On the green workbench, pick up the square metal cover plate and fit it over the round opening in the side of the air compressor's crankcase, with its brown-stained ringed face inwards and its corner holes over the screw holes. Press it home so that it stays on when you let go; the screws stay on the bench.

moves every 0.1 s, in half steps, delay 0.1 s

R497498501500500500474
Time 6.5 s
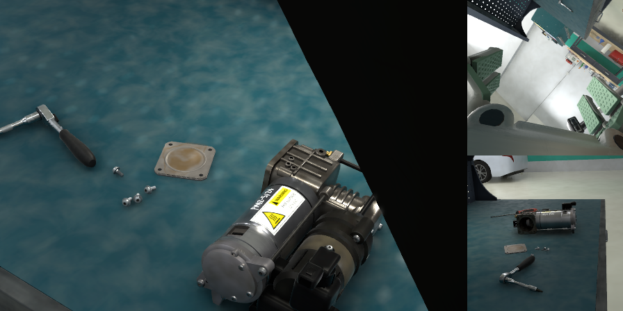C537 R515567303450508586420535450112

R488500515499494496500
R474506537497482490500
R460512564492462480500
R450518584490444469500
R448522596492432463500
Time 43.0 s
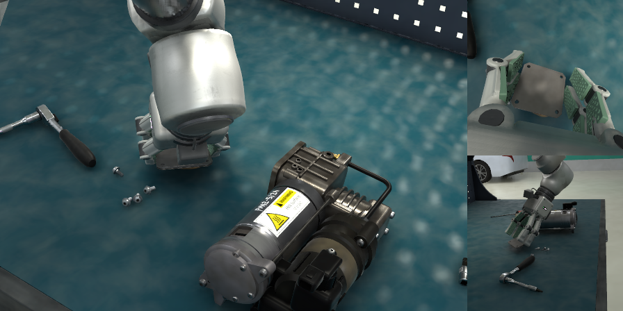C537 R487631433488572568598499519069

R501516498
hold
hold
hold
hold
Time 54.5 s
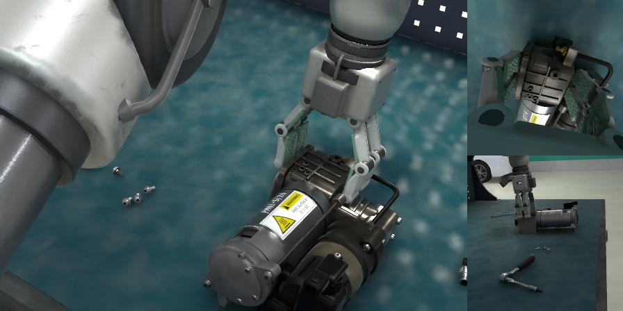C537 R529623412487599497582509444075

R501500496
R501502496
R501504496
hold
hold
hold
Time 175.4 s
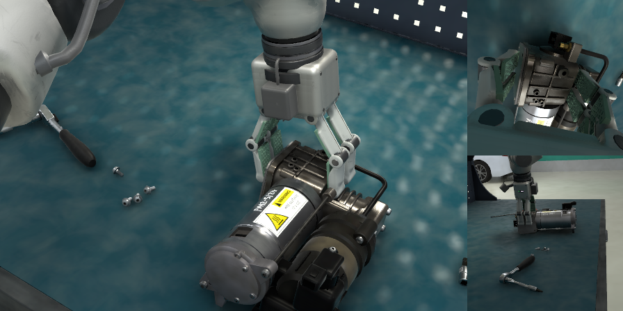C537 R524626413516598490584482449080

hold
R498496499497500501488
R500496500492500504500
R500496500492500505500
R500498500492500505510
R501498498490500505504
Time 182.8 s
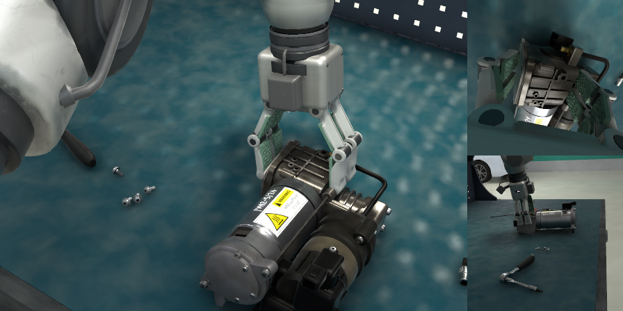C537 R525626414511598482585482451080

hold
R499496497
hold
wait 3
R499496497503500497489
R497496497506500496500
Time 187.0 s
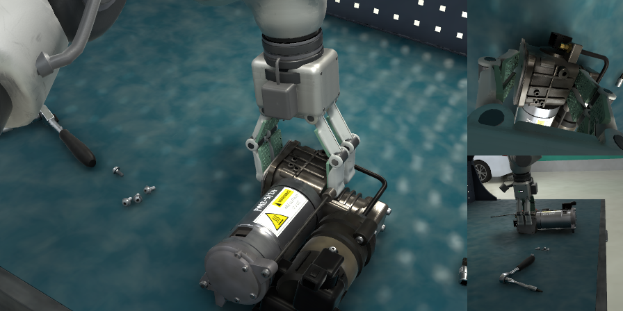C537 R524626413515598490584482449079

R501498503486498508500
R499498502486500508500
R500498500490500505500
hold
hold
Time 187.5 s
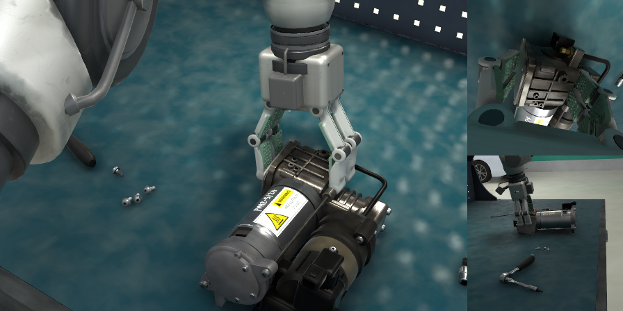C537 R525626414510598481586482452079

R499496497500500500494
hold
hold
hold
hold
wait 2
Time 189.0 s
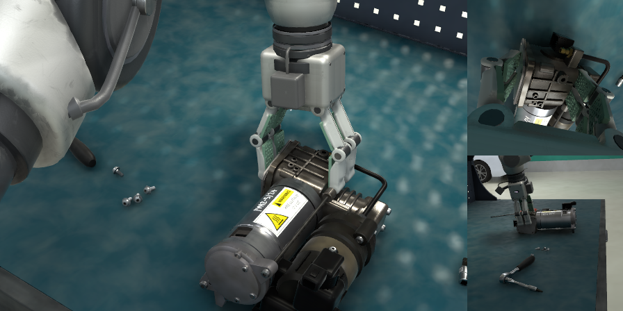C537 R525626414509598481586482452076

R496496494506500494500
R496496494507500492500
R496494494509500493500
R496494494508500495500
R496494494507500492500
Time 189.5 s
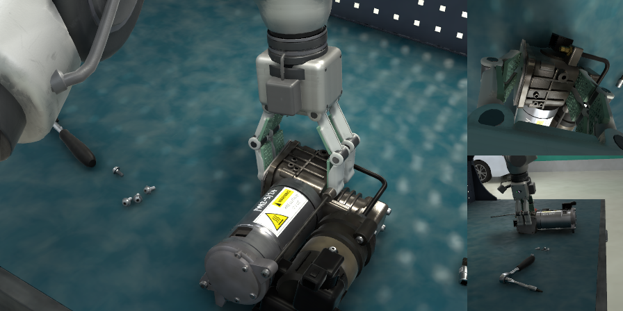C537 R524626414512598488585483450076

R496496494505502491508
R496496494
hold
hold
hold
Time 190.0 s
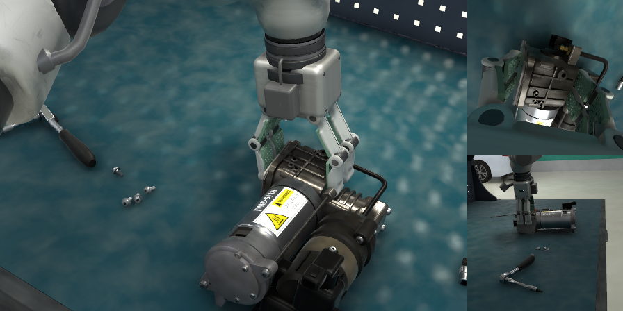C537 R524626413514599493585484450075

R496496494499502496500
hold
hold
hold
R499496497500500500500
hold
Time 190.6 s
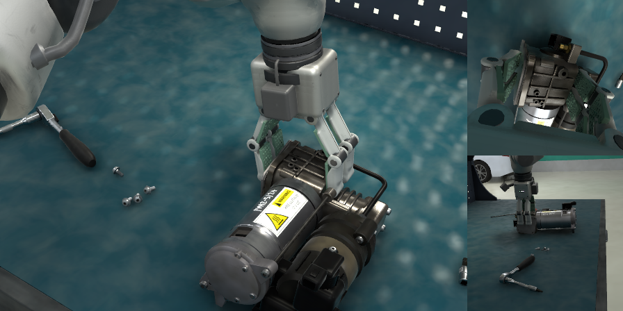C537 R524625413516598493584482449076

hold
hold
R499496497498500499510
R497498497496500499504
hold
hold
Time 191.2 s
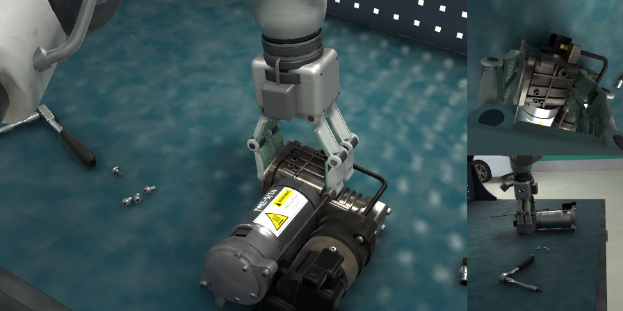C537 R524625413516598492585482450076

hold
hold
hold
hold
R501496498494500504500
R502496501488500509500
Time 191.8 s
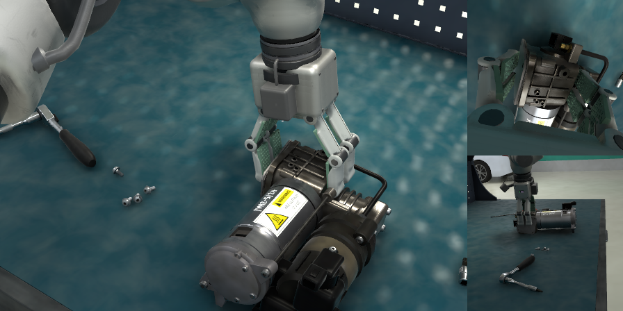C537 R524626413516598491584482450080

R504496501486502508500
R502496501487502506500
R501496498492500504500
R499498497
hold
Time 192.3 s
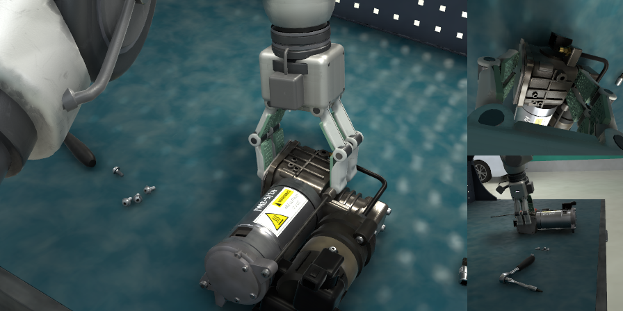C537 R525626414510598482585482451080

hold
R499496497503500497487
R497496497508500496500
R496494494510502495500
R496494494510502495510
R498494495508500495500
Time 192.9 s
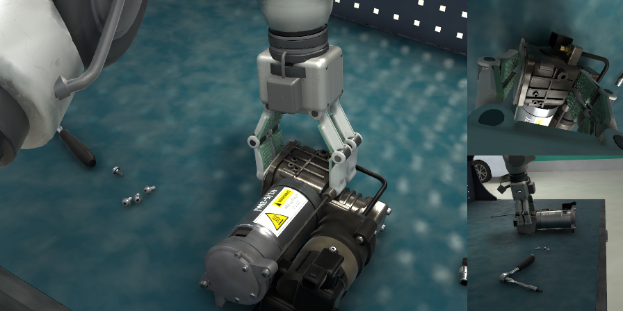C537 R525626413512598485585482450080

R498496495508500495503
hold
R499498496501504496500
hold
hold
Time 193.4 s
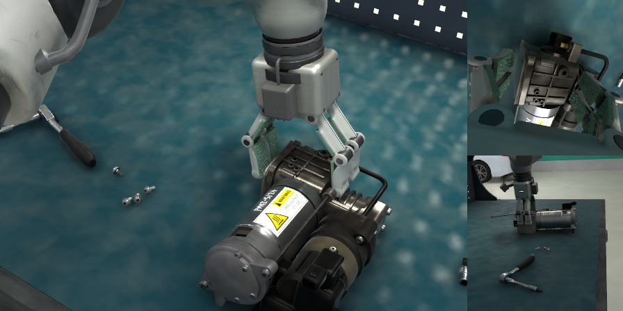C537 R524625413515598491584482449087

hold
hold
hold
R500496500495498502500
R499496502487498506500
R499498502486498508500
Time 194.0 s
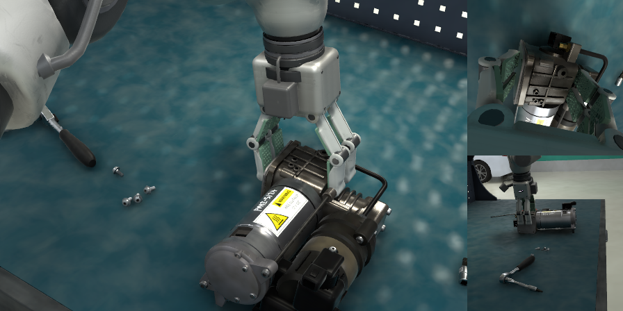C537 R525625413515598489584482450079

R500498500489498507500
R501496498492498504500
hold
hold
hold
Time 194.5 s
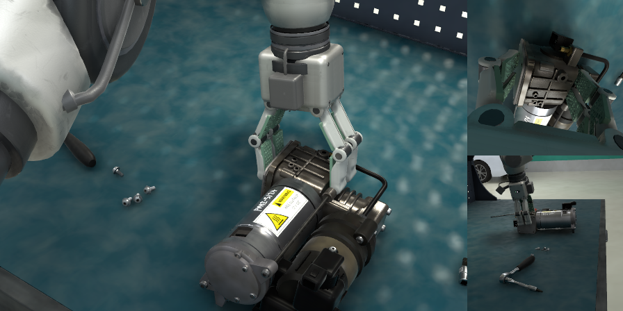C537 R525625414511598481586481452079

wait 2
R497496497505500498488
R497496497508500496500
R495494496510500495500
R497496497510502495510
R498496495509500493504
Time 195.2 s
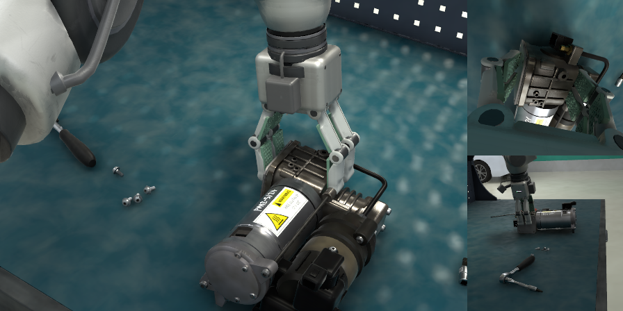C537 R524625413513598487585482451075

R496496494507500492500
R496496494505502493500
R498498495
hold
hold
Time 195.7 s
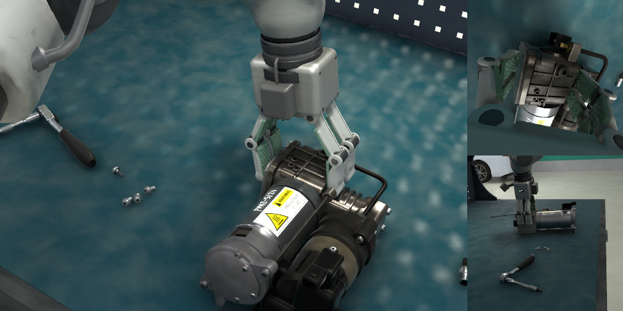C537 R524625413516598491584482449080

R498496499500500500500
hold
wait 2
R499496497500500500508
hold
hold
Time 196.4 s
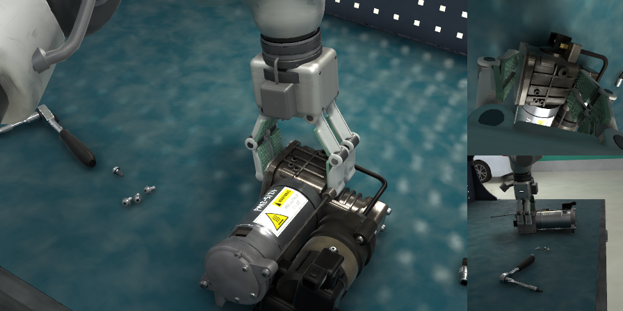C537 R524625413516598491584482449080

hold
hold
hold
R496484499
R494464500
R489436502
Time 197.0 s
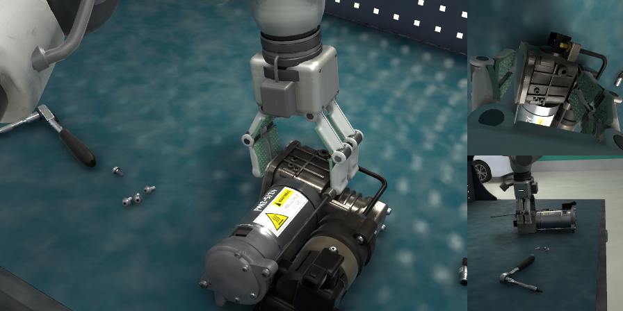C537 R524624413516598491584482449088

R482412502
R478398496
R473394486
R470402470
R465412455
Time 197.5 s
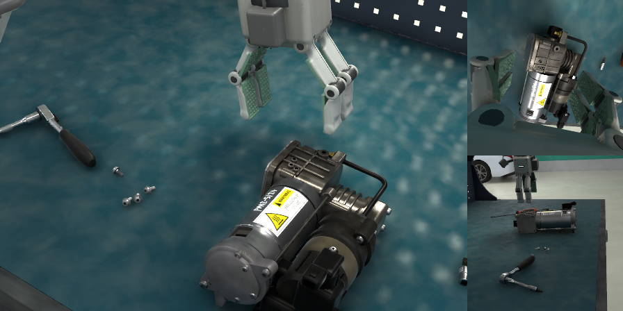C537 R519601412516598491584482449088

R467430450
R472450456
R481470470
R491486484
hold
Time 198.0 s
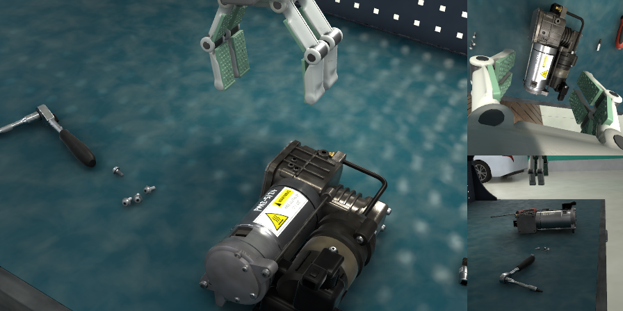C537 R512588402516598491584482449088

hold
hold
hold
hold
hold
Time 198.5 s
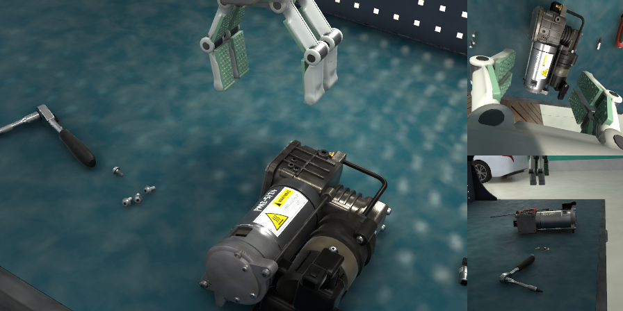C537 R513588402516598491584482449088

hold
hold
hold
hold
hold
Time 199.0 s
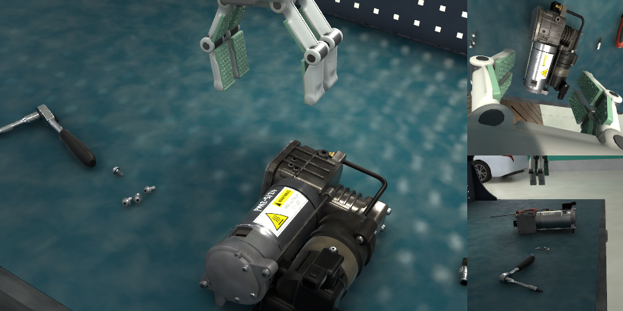C537 R513588402516598491584482449088

done
